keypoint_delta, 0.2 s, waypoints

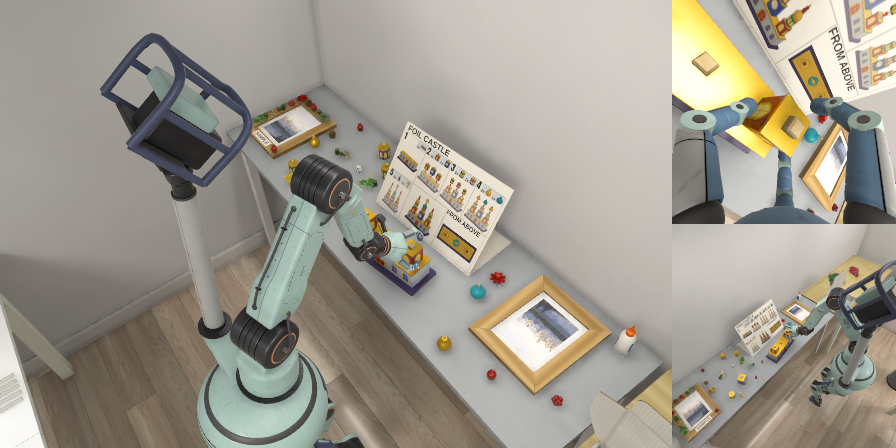R 86 1338 1040, 56 71 43, 80 -34 -49, 69, tips 0 -43 146, 36 21 147, -37 23 146. Base. Camera 1474, -8 75 65, 99 10 0

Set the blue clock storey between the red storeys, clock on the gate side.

R494476495496501502503498498t500499500i502501500m500500500 B500500500
